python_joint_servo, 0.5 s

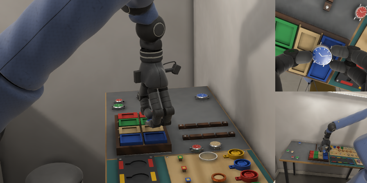R joints 143 33 -134 128 -55 27 -75, 594 -172 69, 0 2 -100, -30 -95 -2, 32, tips 0 -27 158, 15 27 160, -15 27 159. Torso joints 415. Base. Camera -157 -1076 550, 58 75 -32, 78 -62 -5
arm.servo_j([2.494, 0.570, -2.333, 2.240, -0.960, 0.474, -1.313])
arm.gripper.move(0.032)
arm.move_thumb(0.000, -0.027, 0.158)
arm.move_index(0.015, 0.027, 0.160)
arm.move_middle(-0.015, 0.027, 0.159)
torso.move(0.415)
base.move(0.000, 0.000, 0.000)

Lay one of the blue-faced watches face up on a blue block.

arm.servo_j([2.441, 0.619, -2.300, 2.270, -1.022, 0.425, -1.321])
arm.gripper.move(0.017)
arm.move_thumb(0.000, -0.024, 0.157)
arm.move_index(0.015, 0.023, 0.159)
arm.move_middle(-0.015, 0.024, 0.159)
